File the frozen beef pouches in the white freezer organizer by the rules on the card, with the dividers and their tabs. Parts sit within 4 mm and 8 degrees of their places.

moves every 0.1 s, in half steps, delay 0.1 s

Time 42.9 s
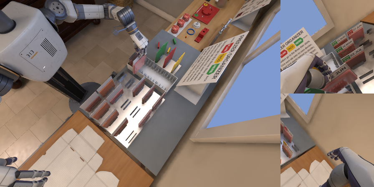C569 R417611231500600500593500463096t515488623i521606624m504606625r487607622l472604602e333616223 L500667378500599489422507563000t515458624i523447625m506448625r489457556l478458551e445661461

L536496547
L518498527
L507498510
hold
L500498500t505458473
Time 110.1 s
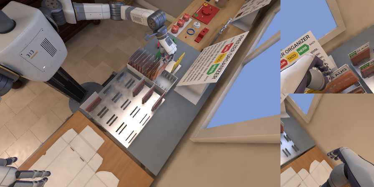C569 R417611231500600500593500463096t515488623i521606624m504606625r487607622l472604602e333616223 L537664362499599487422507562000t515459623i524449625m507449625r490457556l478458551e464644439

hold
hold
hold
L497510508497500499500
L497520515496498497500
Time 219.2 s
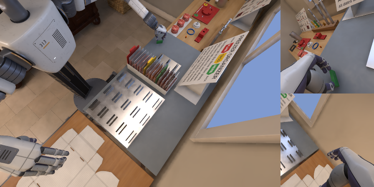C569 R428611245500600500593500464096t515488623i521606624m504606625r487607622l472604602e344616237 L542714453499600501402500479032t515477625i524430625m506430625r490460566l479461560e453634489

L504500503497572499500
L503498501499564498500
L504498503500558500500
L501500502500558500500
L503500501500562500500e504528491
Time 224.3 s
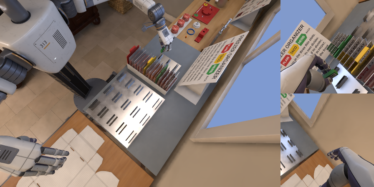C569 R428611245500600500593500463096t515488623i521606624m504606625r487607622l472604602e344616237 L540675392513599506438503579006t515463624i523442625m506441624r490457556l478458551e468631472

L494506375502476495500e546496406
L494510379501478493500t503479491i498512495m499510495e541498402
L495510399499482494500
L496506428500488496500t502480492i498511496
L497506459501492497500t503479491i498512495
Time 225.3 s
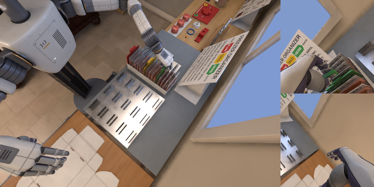C569 R428611245500600500593500463096t515488623i521606624m504606625r487607622l472604602e344616237 L538676358516598510423507564006t515463624i524442625m506442624r490457556l478458551e479631446

hold
hold
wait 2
L493512504499500503500
L489522506499502503500t503478491
L490526507499502503500
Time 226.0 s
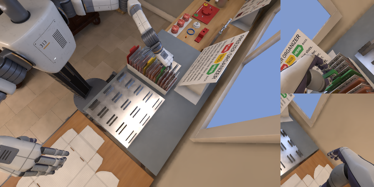C569 R428611245500600500593500463096t515488623i521606624m504606625r487607622l472604602e344616237 L537677359515598509423506564006t515463624i524442625m507441624r490457556l478458551e479631446

L497520504
L503514505
L507510510498500501500
L507506510496500505500
L505506506490500507500
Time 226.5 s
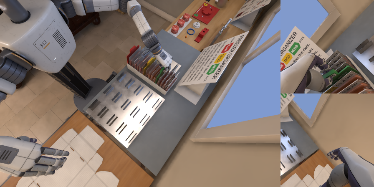C569 R428611245500600500593500463096t515488623i521606624m504606625r487607622l472604602e344616237 L537681360515599508424506564006t515463624i524442625m507441624r490457556l478458551e478634448

L504508503482500514500
L502510504478500518500
L502506504482500514500
hold
hold
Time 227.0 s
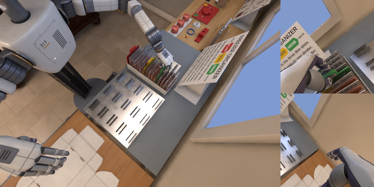C569 R428611245500600500593500463096t515488623i521606624m504606625r487607622l472604602e344616237 L538682361504600496423506564006t515463624i524442625m507442624r490457556l478458551e477636451

L499500498
hold
hold
hold
L500504500t504474488i497514494m498513493
L502508499t506462479i496520491m498519489l500500501
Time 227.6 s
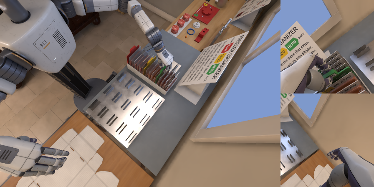C569 R428611245500600500593500463096t515488623i521606624m504606625r487607622l472604602e344616237 L538682360504600495423506564006t515463624i524442625m507441624r490457556l478458551e477636451

L502514499t506461477i496521490m498520488
L500518500t506460477i496522490
L498524501m500520489l501500500
L498528501501500502500
L500530500i497523489
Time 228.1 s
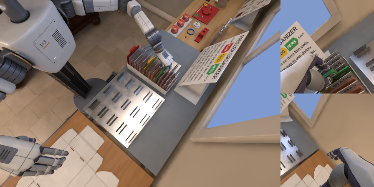C569 R427611245500600500593500463096t515488623i521606624m504606625r487607622l472604602e344616237 L538684360505600495423508564005t515462623i522442625m505442624r490457556l478458551e477637451

L501528502
L501516502t507460475
L501504502e501490502
L501492502
L501484502
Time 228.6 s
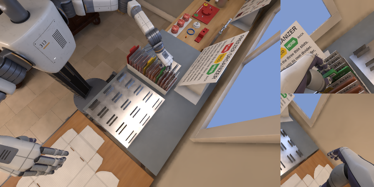C569 R428611245500600500593500463096t515488623i521606624m504606625r487607622l472604602e344616237 L538684360504600495423507564005t515462623i523442625m505442624r490457556l478458551e477637451

L500482500
hold
hold
L500498500
hold
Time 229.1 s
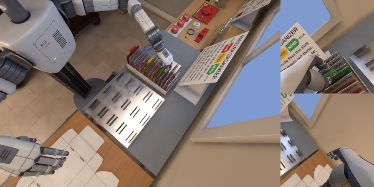C569 R428611245500600500593500463096t515488623i521606624m504606625r487607622l472604602e344616237 L538681360504600495423506564005t515462623i523442625m505442624r490457556l478458551e477635451

L500504500
L498512501497500499500
L498516501495500498500
L499514503
L500508500t503478491i499512496m501511495
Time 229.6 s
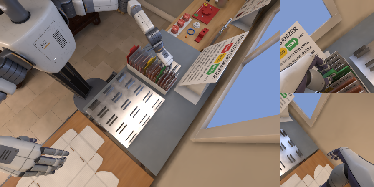C569 R428611245500600500593500463096t515488623i521606624m504606625r487607622l472604602e344616237 L538683360505600493423508564005t515462623i523442625m505442624r490457556l478458551e477636452

Lt500501500i500501500m500501500
Lt500502500i500498500m499498500
Lt500503500i499496500m499496500
L500504500t500510500i500490500m500490500r500501502l500501501
Lt500512500m501490500r500502505l501502505
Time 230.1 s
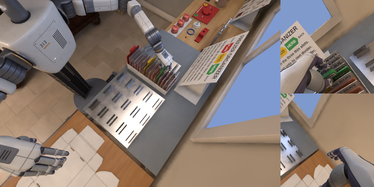C569 R428611245500600500593500463096t515488623i521606624m504606625r487607622l472604602e344616237 L538684360505600493423508564012t515465623i523438626m504438625r490457556l478458551e477637452

Lt500507501i501496500m501496501r500501504l500501503
Lr500502506l501502503
Ll501502503
Lm501500500r500501505
Lr500500502l500500502
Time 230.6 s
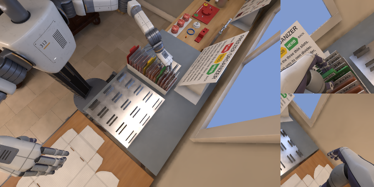C569 R428611245500600500593500463096t515488623i521606624m504606625r487607622l472604602e344616237 L538684360505600493423508564028t515475625i524432626m505432626r490460564l479462557e477637452

Lr500500502
Ll500500501
L500496500l500500501
L500478500
L498454501t500505500i500495500m500495500
L490420507t500516500i500484500m500484500
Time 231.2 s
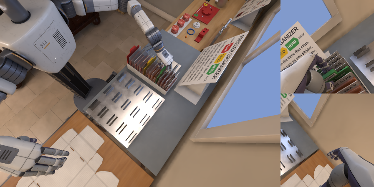C569 R428611245500600500593500463096t515488623i521606624m504606625r487607622l472604602e344616237 L538682360505600493423508563028t515475625i524432626m506431626r490460566l478461559e477637452

L478402518503500501500
L452406538504500503500e488452542
L428432560505500504500
L410454574505500506500
L407462578507498505500
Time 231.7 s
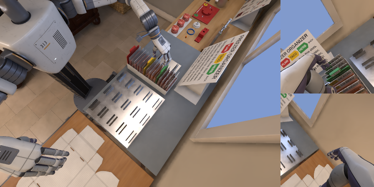C569 R428611245500600500593500463096t515488623i521606624m504606625r487607622l472604602e345616237 L528663368504600495423506564059t515490625i524416626m506416626r490460566l478461559e475628460

L409468577507498505500
L416470568507498505500
L435478552
L457486534
L480494517
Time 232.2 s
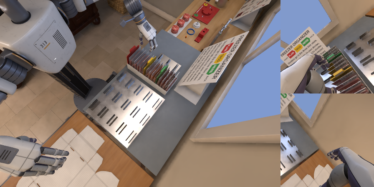C569 R428611245500600500593500463096t515488623i521606624m504606625r487607622l472604602e345616237 L508656384501600500422501563060t515490625i524416626m506416626r490460566l478461559e465625477

hold
hold
L500500500501500502500
hold
hold
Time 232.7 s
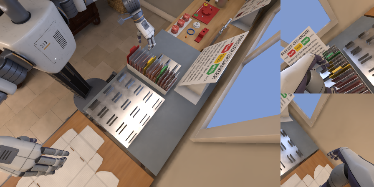C569 R428611245500600500593500463096t515488623i521606624m504606625r487607622l472604602e345616237 L507655386500600500422500563060t515490625i524416626m506416626r490460566l478461559e463625479

hold
hold
hold
hold
hold
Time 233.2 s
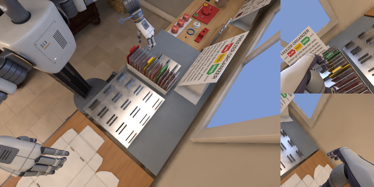C569 R428611245500600500593500463096t515488623i521606624m504606625r487607622l472604602e345616237 L507655386500600500422500563060t515490625i524416626m506416626r490460566l478461559e463625479

hold
hold
hold
hold
hold
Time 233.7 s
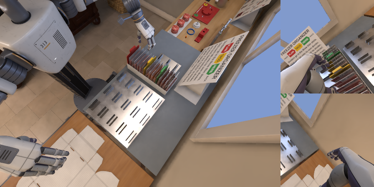C569 R428611245500600500593500463096t515488623i521606624m504606625r487607622l472604602e345616237 L507655386500600500422500563060t515490625i524416626m506416626r490460566l478461559e463625479

done
